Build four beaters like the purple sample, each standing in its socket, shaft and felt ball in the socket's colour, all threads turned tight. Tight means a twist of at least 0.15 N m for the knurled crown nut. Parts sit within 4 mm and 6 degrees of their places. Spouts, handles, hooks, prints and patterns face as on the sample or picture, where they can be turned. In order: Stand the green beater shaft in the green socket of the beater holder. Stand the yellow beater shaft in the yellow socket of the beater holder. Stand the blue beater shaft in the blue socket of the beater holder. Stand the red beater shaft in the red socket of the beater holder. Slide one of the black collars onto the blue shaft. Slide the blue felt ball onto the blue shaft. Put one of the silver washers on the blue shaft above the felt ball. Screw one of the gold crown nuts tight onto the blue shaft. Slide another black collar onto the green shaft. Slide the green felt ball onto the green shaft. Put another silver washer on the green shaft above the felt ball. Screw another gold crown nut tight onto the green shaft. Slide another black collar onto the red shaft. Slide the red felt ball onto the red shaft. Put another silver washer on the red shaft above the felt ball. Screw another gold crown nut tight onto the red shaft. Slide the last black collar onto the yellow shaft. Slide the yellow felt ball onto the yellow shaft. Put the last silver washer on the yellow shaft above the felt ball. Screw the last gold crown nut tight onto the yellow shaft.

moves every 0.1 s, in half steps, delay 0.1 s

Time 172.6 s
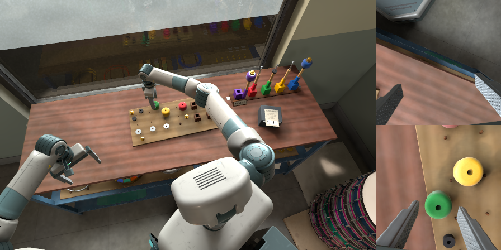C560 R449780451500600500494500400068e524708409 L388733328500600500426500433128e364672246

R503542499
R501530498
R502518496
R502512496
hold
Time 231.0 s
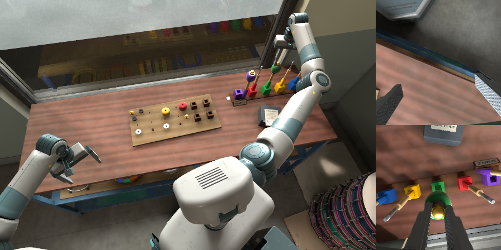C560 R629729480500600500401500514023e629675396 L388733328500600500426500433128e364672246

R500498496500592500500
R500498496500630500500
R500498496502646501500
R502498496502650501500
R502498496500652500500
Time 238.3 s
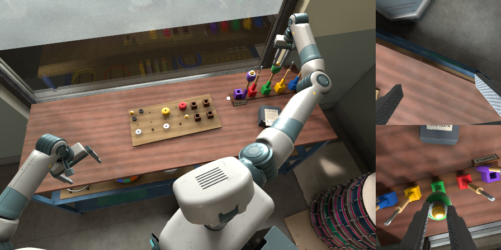C560 R629729480500600500401500515031e629675396 L388733328500600500426500433128e364672246

R500498496
hold
hold
hold
hold
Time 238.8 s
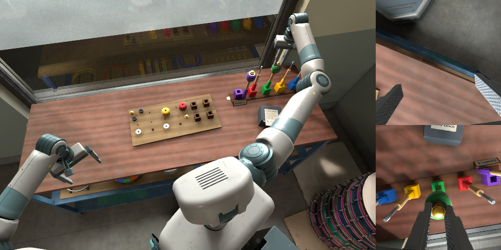C560 R629729480500600500401500514023e630675396 L388733328500600500426500433128e364672246

R500498496500546500500
R500498496500592500500
R500498496500632500500
R500498496500646500500
R500498496500650500500
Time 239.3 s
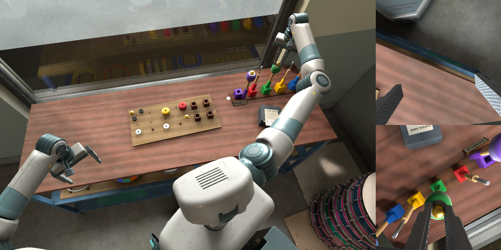C560 R629729480500600500424500565023e630675396 L388733328500600500426500433128e364672246

R500498496500650500500
R500498496500652500500
R500498496500652500500
R500498496500652500500
R500498496500652500500
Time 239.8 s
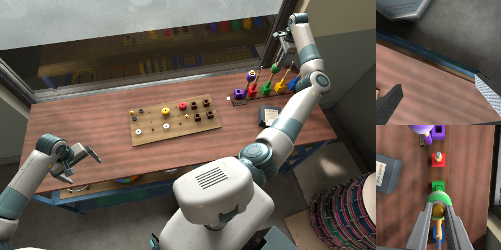C560 R629729480500600500517500598023e629676396 L388733328500600500426500433128e364672246

R500498496500652500500
R500498496500652500500
R500498496500652500500
R500498496500652500500
R500498496500652500500
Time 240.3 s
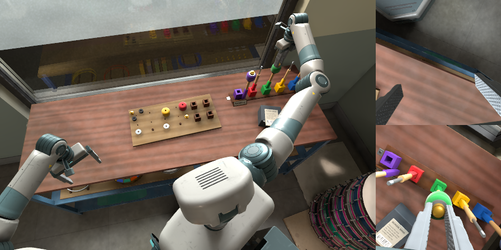C560 R629729480500600500594500535023e629676396 L388733328500600500426500433128e364672246

R500498496500652500500
R500498496500652500500
R500498496500652500500
R500498496500652500500
R500498496500652500500
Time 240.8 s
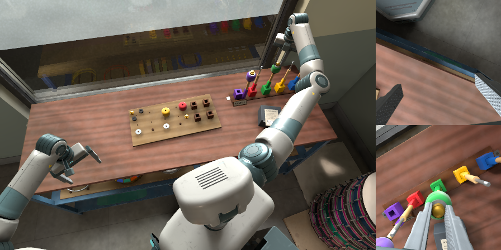C560 R629729480500600500571500430023e629676396 L388733328500600500426500433128e364672246

R500498496500652500500
R500498496500652500500
R500498496500652500500
R500498496500652500500
R500498496500652500500
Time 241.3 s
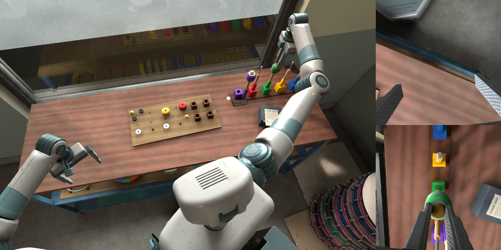C560 R629729480500600500486500401023e629677396 L388733328500600500426500433128e364672246

R500498496500652500500
R500498496500652500500e499498502
R500498496500646500500
R500498496500612500500
R500498496500570500510
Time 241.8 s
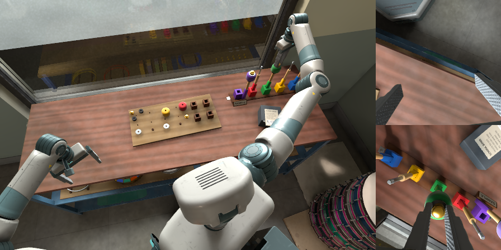C560 R629729480500600500409500458023e629676396 L388733328500600500426500433128e364672246

R500498496500532500508
R500498496500512500500
hold
hold
hold
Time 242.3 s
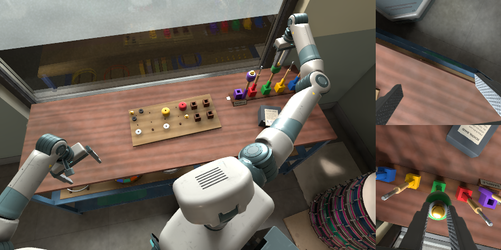C560 R629729480500600500404500471031e629676396 L388733328500600500426500433128e364672246

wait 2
R500498496500454500500
R500498496500408500500
R500498496500368500500
R500496496500354500500
R500496496500348500500
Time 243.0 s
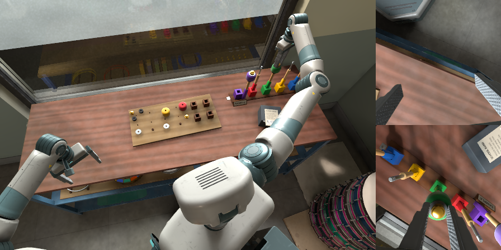C560 R629729480500600500435500424031e629676396 L388733328500600500426500433128e364672246

R500496496500348500500
R502498496500348500500
R502498496500348500500
R502498496500346500500
R500496496500346500500
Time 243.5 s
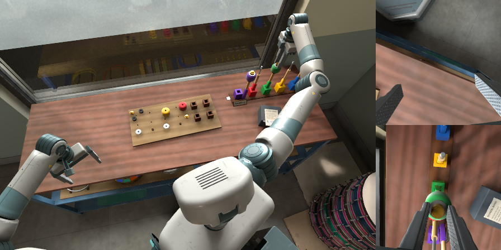C560 R629729480500600499533499406031e629676396 L388733328500600500426500433128e364672246

R500496496500346500500
R500496496500348500500
R499496497499348502500
R499498497499348502500
R499498497499346502500
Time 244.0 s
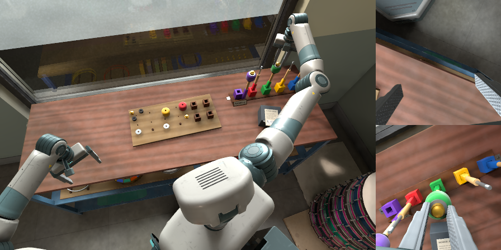C560 R629729480500600499598500481031e629676396 L388733328500600500426500433128e364672246

R500498496502346501500
R500496496502346501500
R500496496502348501500
R500496496500348500500
R500496496500348500500
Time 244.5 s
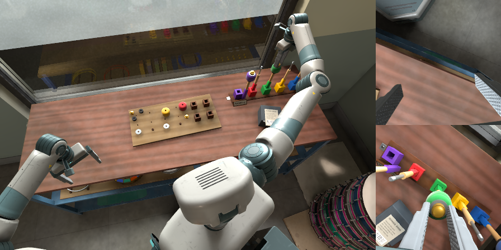C560 R629729480500600500565500576031e629676396 L388733328500600500426500433128e364672246

R500498496500346500500
R500498496500346500500
R500498496500348500500
R500496496500348500500
R500496496500348500500
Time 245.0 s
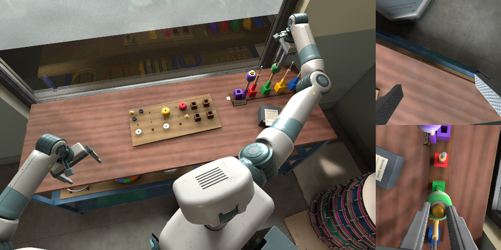C560 R629729480500600500468500595031e630675396 L388733328500600500426500433128e364672246

R500496496500346500500
R500498496500346500500
R502498496500354500500
R502498496500394500500
R500498496500440500500
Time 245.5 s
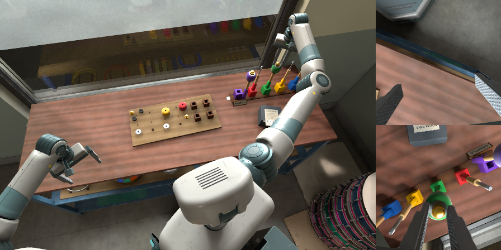C560 R629729480500600500403500524031e630675396 L388733328500600500426500433128e364672246

hold
R500496496500492500469
hold
hold
hold
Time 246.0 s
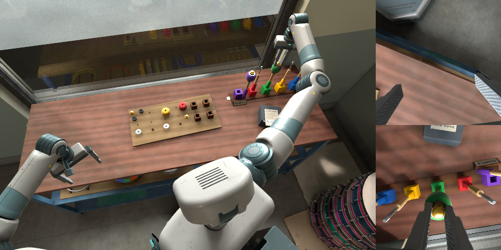C560 R629729480500600500401500514023e629675396 L388733328500600500426500433128e364672246

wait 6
R500496496501542498500
R500496496501586498500
R500496496501622498500
R500496494500634500500
R500496494500638500500
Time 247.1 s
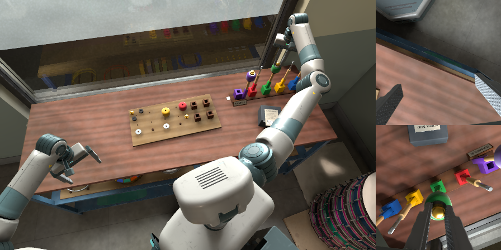C560 R629729480500600500421500562023e630675396 L388733328500600500426500433128e364672246

R500496494500638500500
R500496496500640500500
R500496496500640500500
R500496496498640499500
R500496494498640499500
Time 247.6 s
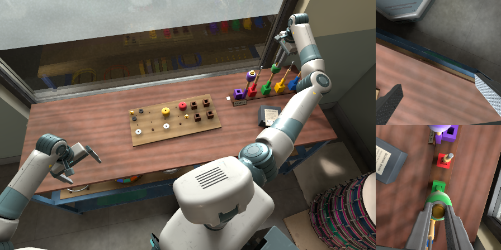C560 R629729480500600500495500600023e630675395 L388733328500600500426500433128e364672246

R500496494500640500500
R500496494500640500500
R500496494500640500500
R500496496500640500500
R500496496500640500500
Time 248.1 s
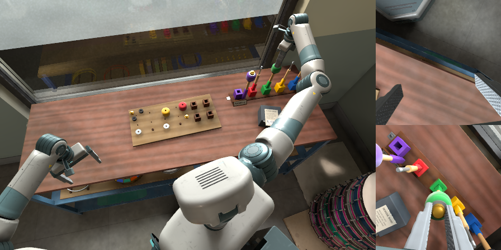C560 R629729480500600500584500554023e630676396 L388733328500600500426500433128e364672246

R500496496500634500500
R500496496500600500500
hold
hold
hold
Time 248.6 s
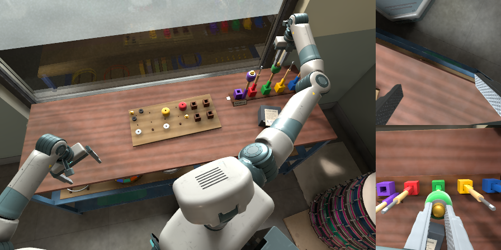C560 R629729480500600500600500496022e629676396 L388733328500600500426500433128e364672246

hold
hold
R500498496500502500518
hold
hold
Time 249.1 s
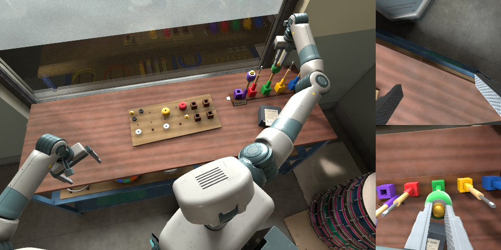C560 R629729480500600500600500495040e629676396 L388733328500600500426500433128e364672246

hold
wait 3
R498474495500484500500
R491448494501468498500
R466424488502456501500
R433416479502452501504
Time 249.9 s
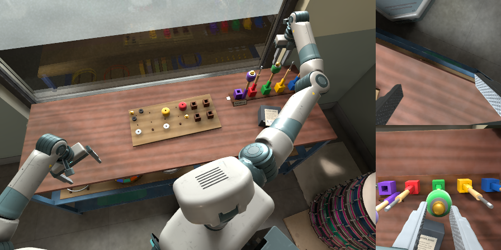C560 R628724480500600500600500507040e628676397 L388733328500600500426500433128e364672246

R398432469500450500500
R373456462500450500500
R359482460500448500500
R353502458500448500500
R351514457499450502500
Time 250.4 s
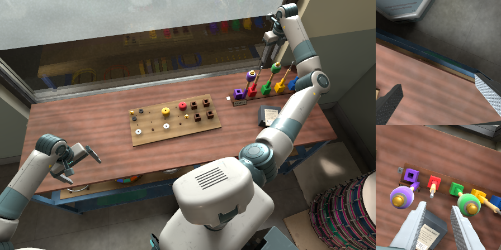C560 R604715474501600501591499541044e629675396 L388733328500600500426500433128e364672246

R351522457499450502500
R351528457499450502500
R353532458497450501500e458528530
R353532458497450501500e450534532
R353532458499450502500e442534537
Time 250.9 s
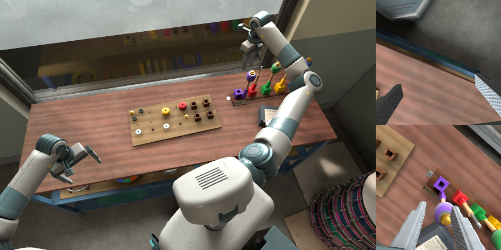C560 R575721466501600500572499569044e623680401 L388733328500600500426500433128e364672246

R353532458499450502500e435534538
R355532458499450502500e430530539
R355532458499450502500e425522541
R355532458499448502500e421518541
R354530460499448502500e414516541
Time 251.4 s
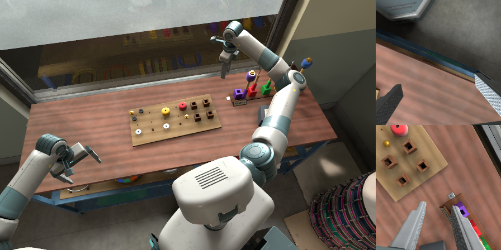C560 R546728459501600500544500590044e610685408 L388733328500600500426500433128e364672246

R354526460499450502500e408510540
R354524460499450502500e404504539
R355522458500450500500e399500537
R357520459502450501500e393506534
R363516460502450501500e391508529
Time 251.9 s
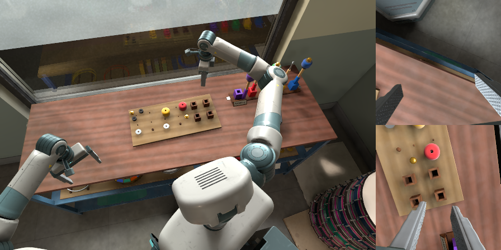C560 R517733452501600500511500599044e592686416 L388733328500600500426500433128e364672246

R384510466499450502500e407502523
R409506474499452502500e426490517
R444500484499466502500e455490510
Re474492505
hold
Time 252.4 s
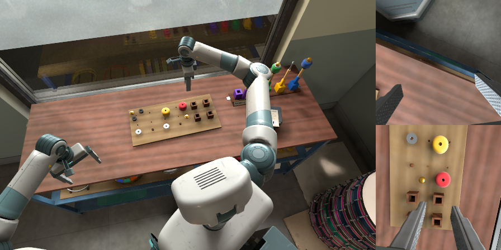C560 R500735447500600500483500598044e579686419 L388733328500600500426500433128e364671246

hold
R502500496500498500500
hold
hold
hold
B502504500
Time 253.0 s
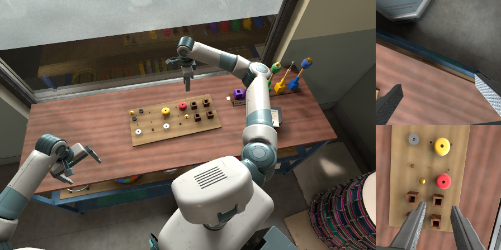C560 R500735447500600500481500598044e578685419 L388733328500600500426500433128e364671246

B509514500
B517528499
B525539499
B528545499
B526543500
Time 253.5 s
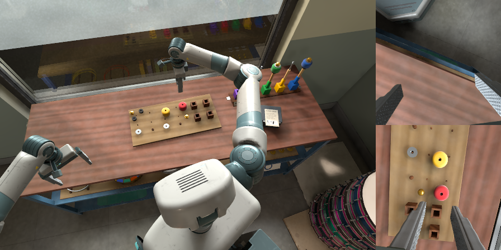C560 R483735444500600500481500598044e561685416 L371733325500600500425500433128e347671243

B520534500
B512519500
hold
hold
hold
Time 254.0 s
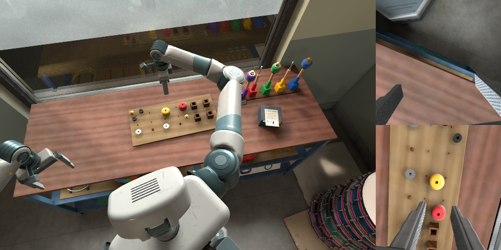C560 R473735442500600500481500598044e552685414 L361733323500600500425500433128e336671242

hold
hold
hold
hold
hold
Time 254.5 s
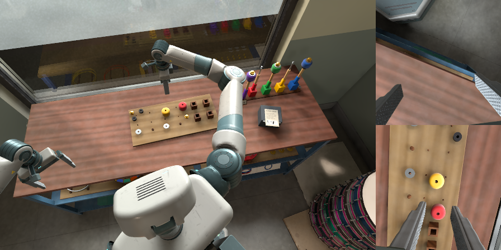C560 R472735442500600500481500598044e551685414 L360733323500600500425500433128e336671242

hold
hold
hold
hold
hold
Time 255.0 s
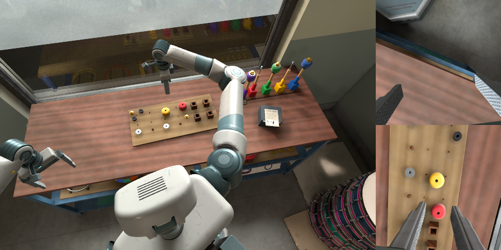C560 R473735442500600500481500598044e551685414 L361733323500600500425500433128e336671242

R481512492500486500500
R458530487502470501500
R427554479502458501500
R403570474502454501500
R385578469500452500500
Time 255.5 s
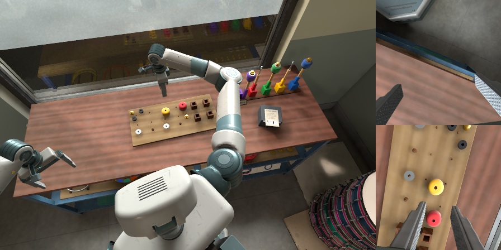C560 R461744440500600500461500592044e544689414 L361733323500600500425500433128e337671242

R378582466500452500500
R376582465500452500500
R376580465502452501500
R378582466501452503500
R380584466501452503500
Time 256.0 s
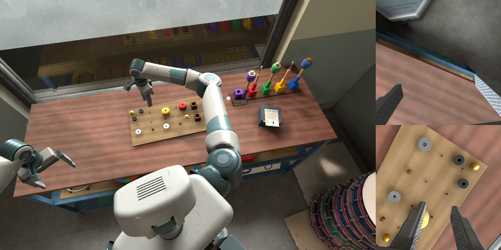C560 R437760433500600500433500574044e522696413 L361733323500600500425500433128e336671242

R387590469501452503500
R397590473502452501500
R418578478502452501500
R440560482502454501500
R468536489502466501500
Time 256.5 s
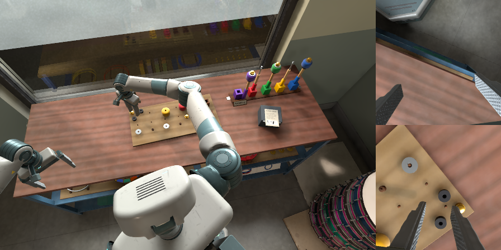C560 R420775429501600500414501551044e502703407 L361733323500600500425500433128e336671242

R485518494
hold
hold
hold
hold
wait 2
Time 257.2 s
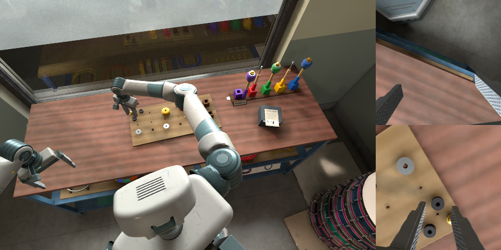C560 R417778428500600500410500544044e500704406 L361733323500600500425500433128e336671242

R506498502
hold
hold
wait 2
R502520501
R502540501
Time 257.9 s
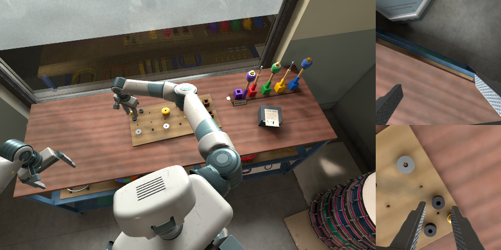C560 R418778429500600500410500544044e500704406 L361733323500600500425500433128e336671242

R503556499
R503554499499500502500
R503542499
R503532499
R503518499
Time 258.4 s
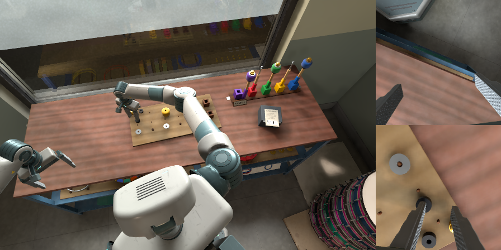C560 R418787429500600500410500544045e499708404 L361733323500600500425500433128e336671242

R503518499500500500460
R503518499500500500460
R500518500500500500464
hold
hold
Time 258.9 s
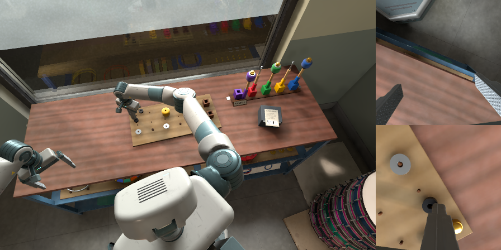C560 R418787429501600499410501544000e498708404 L361733323500600500425500433128e337671242

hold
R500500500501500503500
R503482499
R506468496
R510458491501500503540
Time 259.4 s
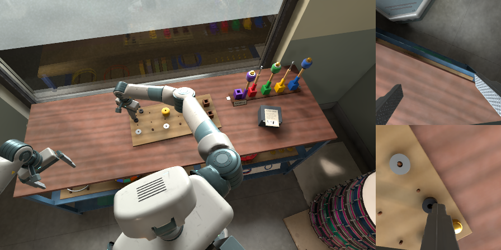C560 R418786429500600499410501544000e499707405 L360734323500600500425500433128e336671242

R518460483502500501540
R523470479500500500540
R519484484500500500510
hold
hold
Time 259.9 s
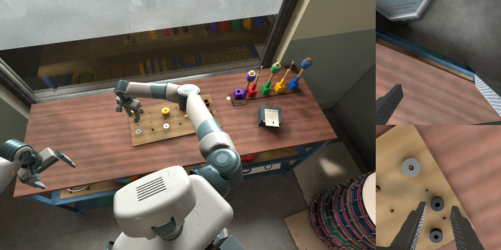C560 R421781426500600500410500544044e504705407 L361733323500600500425500433128e336671242

hold
hold
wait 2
R501512498
R499528497
R500540496
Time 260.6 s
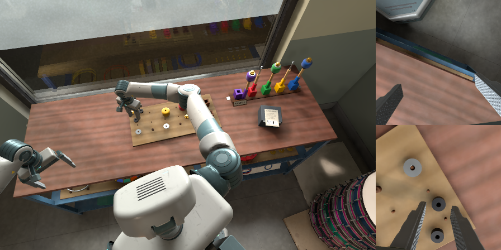C560 R421782426500600500410500544044e504706407 L361733323500600500425500433128e336671242

R502540496
R503532499
R503522499
R503514499
hold
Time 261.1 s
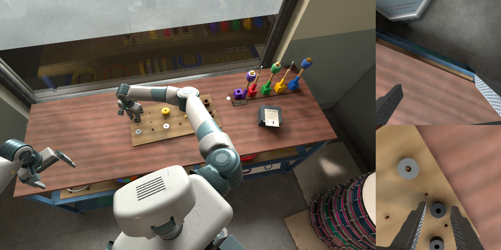C560 R421789426500600500410500544044e503709405 L361733323500600500425500433128e336671242

hold
R501500498
R501500498500500500460
R501500498500500500460
R503498499500500500460
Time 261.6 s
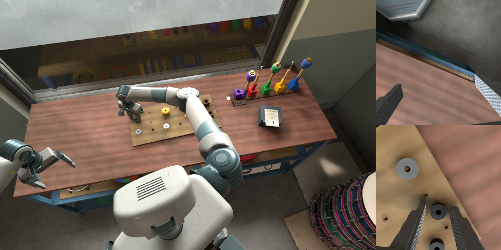C560 R421790426500600500410500544028e503709405 L361733323500600500425500433128e336671242

R503498499500500500490
R503498499500500500490
R503498499500500500490
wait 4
R504476500
R510452502
R532422511500498500500
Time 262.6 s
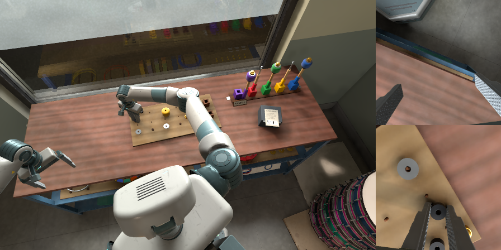C560 R421787426500600500410500544027e504708406 L361733323500600500425500433128e336671242

R562404518
R590400528500496500500
R610404532
R620412534
R624416535498498499500
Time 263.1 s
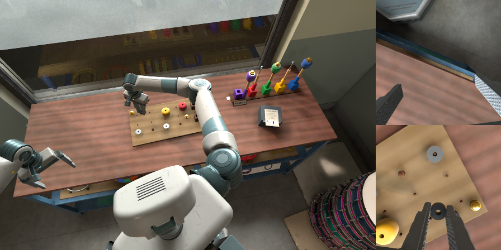C560 R437769431500600501409499542027e521699412 L361733323500600500425500433128e336671242

R626422534498496499500
R629426533
R632430532
R634432531498498499500
R634434531500496500500
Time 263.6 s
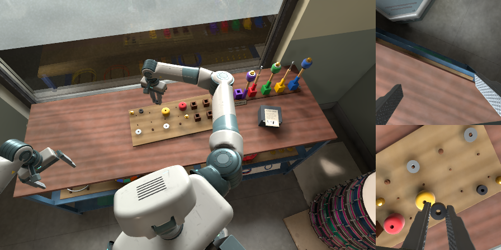C560 R463755438499600500409499540027e545691414 L361733323500600500425500433128e336671242

R634436531
R634438531501496498500
R637440530
R640444529499498497500
R638446526498498499500
